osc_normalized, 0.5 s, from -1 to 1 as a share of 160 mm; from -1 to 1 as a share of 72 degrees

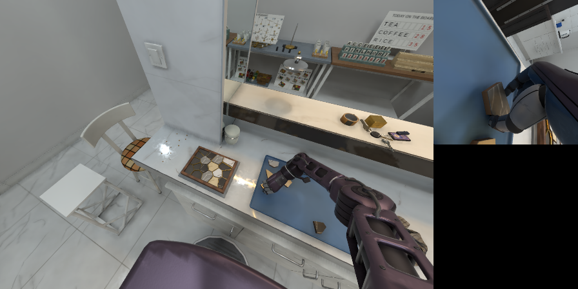R 459 -80 18, 10 37 -92, -95 31 2, 21, tips 13 16 105, 13 63 105, 5 37 62, -8 34 55, -18 33 50. Base. Camera 120 29 687, 56 25 -79, 41 -91 0

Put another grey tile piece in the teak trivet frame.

[0.000, 0.006, 0.073, 0.000, 0.000, 0.000, 0.89, 0.000, 0.020, -0.006, 0.001, -0.019, -0.007, 0.000, 0.000, -0.027, 0.000, 0.000, -0.020, -0.002, 0.000, -0.016, 0.000, 0.000, 0.000]
